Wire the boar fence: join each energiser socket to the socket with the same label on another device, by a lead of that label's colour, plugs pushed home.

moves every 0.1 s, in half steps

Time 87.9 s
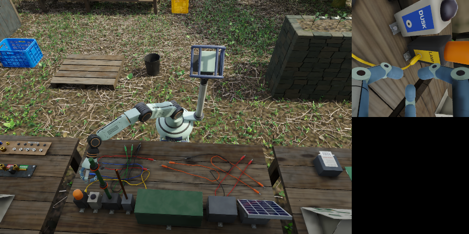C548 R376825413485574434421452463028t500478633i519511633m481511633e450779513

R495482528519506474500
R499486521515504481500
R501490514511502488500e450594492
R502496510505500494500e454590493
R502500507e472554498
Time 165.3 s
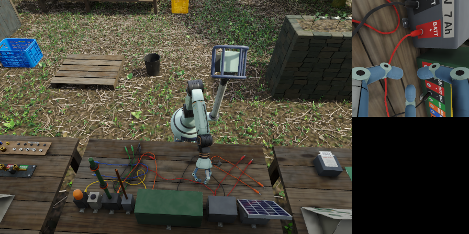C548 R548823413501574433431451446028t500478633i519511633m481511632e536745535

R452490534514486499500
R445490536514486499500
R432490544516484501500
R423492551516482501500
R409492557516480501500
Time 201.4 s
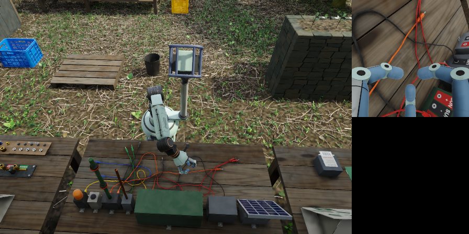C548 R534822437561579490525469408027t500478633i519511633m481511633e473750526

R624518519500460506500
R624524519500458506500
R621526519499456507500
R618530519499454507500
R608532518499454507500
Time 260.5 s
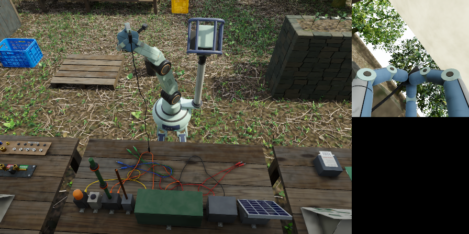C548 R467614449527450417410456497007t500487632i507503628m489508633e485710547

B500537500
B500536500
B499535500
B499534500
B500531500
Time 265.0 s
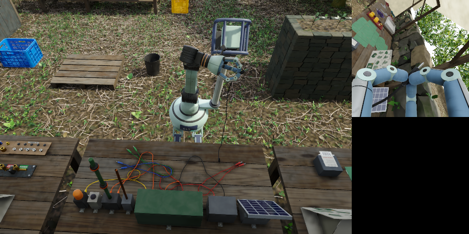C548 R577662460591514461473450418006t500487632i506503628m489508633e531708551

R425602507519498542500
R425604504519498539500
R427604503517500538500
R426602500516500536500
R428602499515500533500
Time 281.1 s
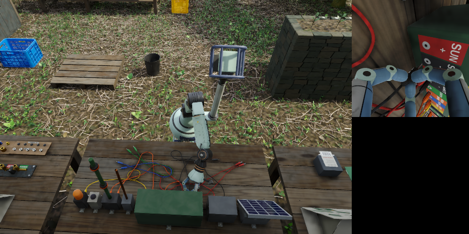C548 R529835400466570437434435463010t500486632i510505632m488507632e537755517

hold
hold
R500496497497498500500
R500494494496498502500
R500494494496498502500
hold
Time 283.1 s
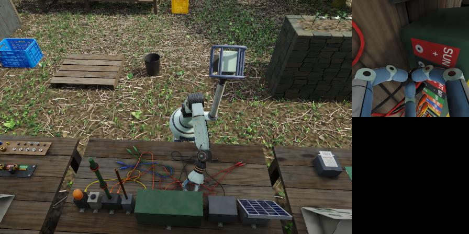C548 R529834396467568435435434464010t500486632i511505632m488507632e537756516

R500500489
R498498490
R498500493t500507495i498500500m509492492
Rt500508495i497498499
Rt500509494i496498498m510491491
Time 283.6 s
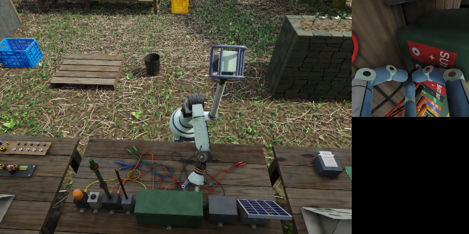C548 R529834395467568435435433464010t500486632i510506632m488506632e537757514

Rt500508495i498499500m508492493
Rt500506496i500499500m507493494
hold
Rt500505497m506495495
R500500497t500502499m502498498
Rt500499500i501501500m499500500
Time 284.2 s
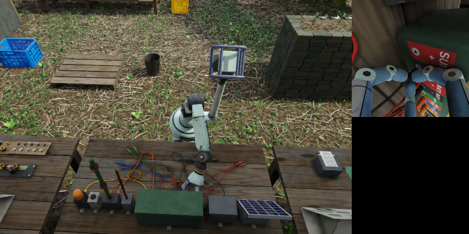C548 R529834395467568435435433464010t500486632i510505632m488507632e537757514

R500500503497498500500t500497500i503502500m497501500
R499502510490496502500
R497502521479492502500
R498504528473490502500i502501500
R501506525477490501500i502501501m500501500
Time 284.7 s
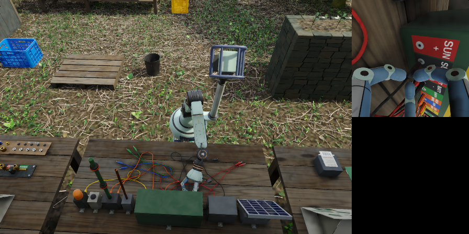C548 R528835399470557423437428471016t500483632i513508632m485508632e536753519

R503504517484492499500t500505500i497498501m504499500
R502500510i497498501
R500500503497500500500i496498500m504498500
Rt500504500i496498500m504498500
Rt500504500i496498500m504498500
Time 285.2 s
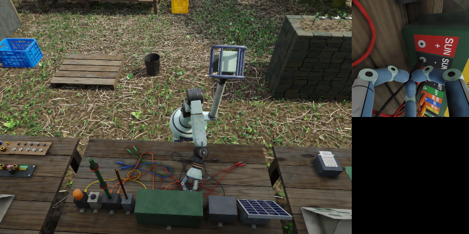C548 R529835400472553420438426473006t500489632i509505633m490506632e535752522

R500500497i496498500m504498500
Rt500504500i496497500m504497500
R500500494t500504500i496497500m504497500
R498500493t500502500i495497500m502499500
R500500489t500500499i495497499m500500499
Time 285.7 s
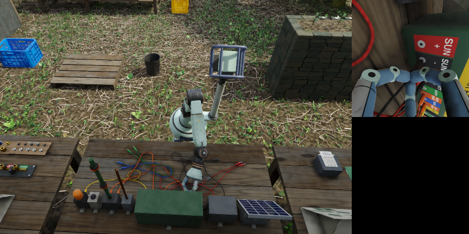C548 R529835400472553420438427473000t500491634i505503634m491505634e535752521

R499498483t500502499i498499498m502499499
R499500477t500507496i493496494m509495494
R496500475t500512493i488493489m516492488
R496502475i488492489
R496504475t500507497i492493493m513495492
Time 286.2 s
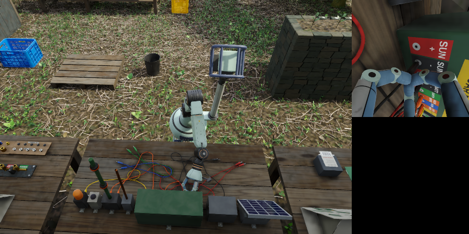C548 R529833397472553420438427473000t500494630i502505631m490503632e535753520

R498508476t500503500i496494497m509497496
Ri496495497m509498496
Ri496494497
Rt500504499i495493495m511496494
Rt500504499i494492495m512495493
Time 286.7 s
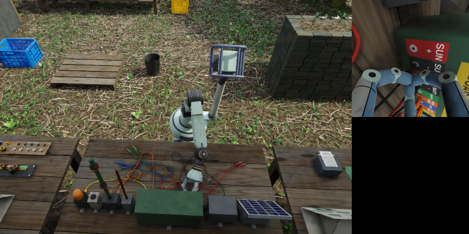C548 R529833396472553420438427473000t500494630i502506632m489505634e535754519

Rt500505499i494492494m513494492
Rt500505498i493492493
Ri492491493m514493491
hold
R497514486t500506497i491490491m515492489
R497510483
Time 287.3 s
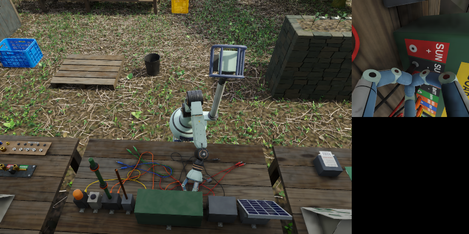C548 R529833396472553420438427473000t500495630i502506631m489505633e535754519

R498506479t500507496i490489490m517492488
R498506473
R496510475t500508496i489489489m516493488
R495510485t500509495i488489489m517492488
Ri487488487m517492487
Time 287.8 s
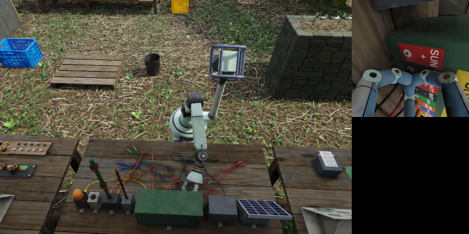C548 R529832392472553420438427473000t500495630i502506631m491503632e535755517

Rt500509494m518492487
Ri486487486m518491486
Rt500509493i486488486
R497510497t500504496i492492491m513494490
R499510499t500494500i504499498m502501497
R497512503t500487503i512504501m494505500
R498516511t500486503i513504502m493506501
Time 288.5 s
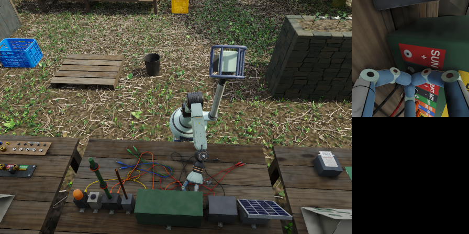C548 R529833393473553420438427473005t500491628i508507631m490506631e535755517

R497518524t500485505m493505502
R493520531t500487505m494503502
R494512527t500494502m497501501
R499506521t500501500i501500500
R500504511t500504500
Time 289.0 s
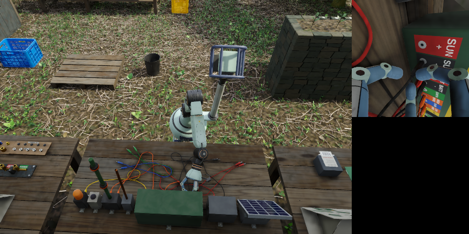C548 R528836399472553420438426473023t500479633i516510633m484510633e535753520

Rm498500501
Rt500502500
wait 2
R503496503
R506490505497500500500t500505500i496497500m504497500
hold
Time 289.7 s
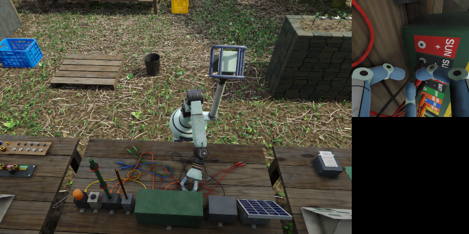C548 R529835400472552420438426473022t500481633i516509633m483510633e535752521

R503498500500500500500t500505499i496497500m505497499
Rt500505499i495497499m505497499
Rt500505500i495497500m505497500
Rt500504500
Rt500504500i496498500m505497500
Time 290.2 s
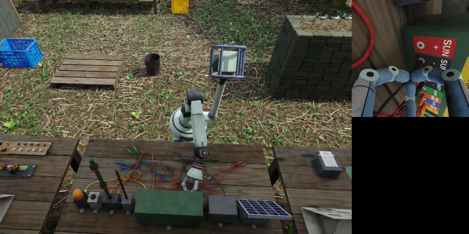C548 R529834400472552419438426474004t500490633i508505633m490505633e535752521

Rt500505500i495498500m505497500
Rt500505500i495497500m505497499
Rt500506499i495497500m501500499
Rt500501498i494496499
Rt500505496i495497495m507496495
Rt500510493i489493489m514492490
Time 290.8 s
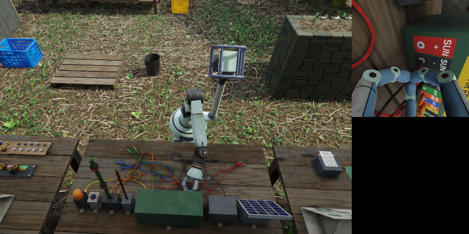C548 R529834400472552419438426474000t500492634i504503635m491505634e535752521

R499500499t500515489i484490482m519489484
R497500497i483489482m520488483
R498500490t500515488
R498500482
R496500478t500515489
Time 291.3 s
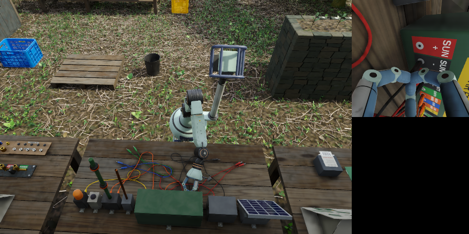C548 R529834399472552419438426474000t500493633i503503633m493505633e535753520

R495500476
R496502478
R496504475
R496504475m519489484
Rt500515490i484490484
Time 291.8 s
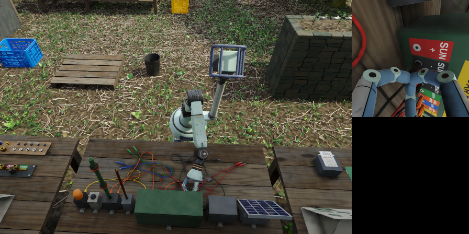C548 R529834398472552419438426474000t500493632i503503632m493504632e535753519

hold
hold
R495506485t500513492i486491487m517490487
R495504490t500505496i495497494m508495493
R497504494t500495499i507503499m498501499
R498502496t500494501i508504501m496503501
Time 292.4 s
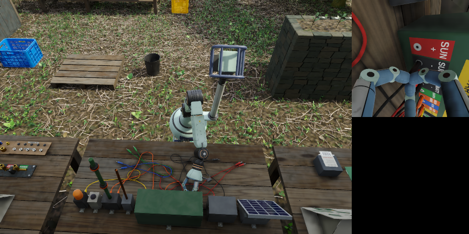C548 R529834398472552419438426474001t500490631i505503630m491504631e535753520

R501496499t500489502i514508502m491506502
R506490503t500491502i509505502
R512484514t500491500i509505500m491505500
R519478523i505503500m495503500
R535474533500498500500t500498500
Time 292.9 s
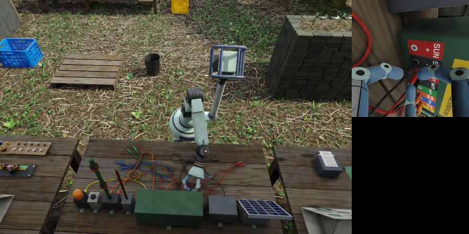C548 R532830401472552419438426474027t500478632i518511632m481511633e536751523

R551470542503496500500
R564472546510482504500
R568474544517468511500
R559482536519462512500
R549490529517462511500
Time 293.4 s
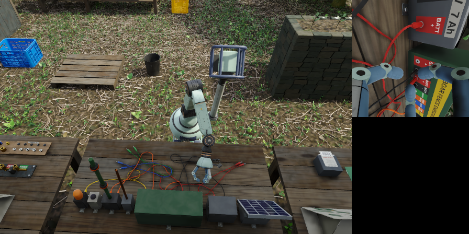C548 R549824413487560421452426452028t500478633i519511632m481511633e535745535

R543492524517466511500
R542492520515468511500
R542496520513468509500
R543498521512468508500
R545498522510468510500
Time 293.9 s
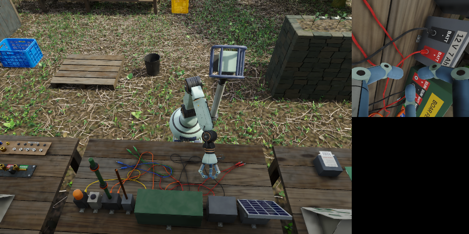C548 R559822419502568426474429434028t500478633i519511632m481511633e534743540

R546500524510468510500
R549500524509466508500
R552500523509466505500
R552502523510464504500
R553504525510462504500
